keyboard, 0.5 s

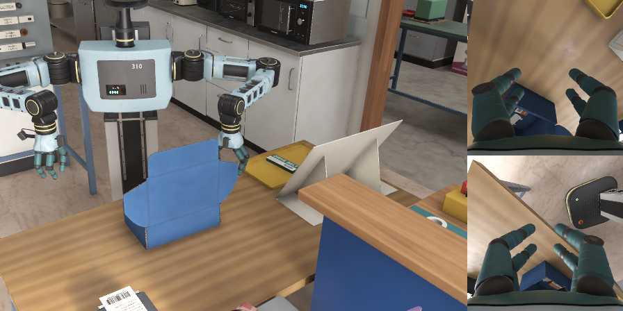R -530 731 1290, 0 100 0, 15 -1 99, 28, tips 19 -22 131, 19 22 131, -19 22 131, -19 -22 131. L 11 773 1428, 0 100 -2, 94 -1 -35, 71, tips 19 44 131, 19 -44 131, -19 -44 131, -19 43 131. Base. Camera 890, 2 45 89, 100 -3 0

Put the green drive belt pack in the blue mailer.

L> d76 w85 q22
